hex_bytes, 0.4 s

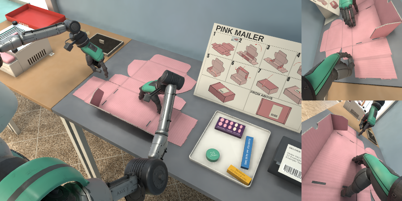R -38 768 719, -1 100 3, -68 -3 74, 96, tips 16 -11 123, 21 106 124, 4 106 125, -13 107 122, -28 104 102. L -296 733 902, -27 96 2, -96 -27 9, 0, tips 32 -78 94, 29 -110 121, 5 -40 64, -10 -37 58, -22 -38 54. Base. Camera 783, -4 72 69, 100 5 0

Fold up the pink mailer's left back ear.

8008008008008008000008008008008008008008008008008008008008008008006E87B48B671D8057D0FFF800800800800800800800800800800800800800800800800800800
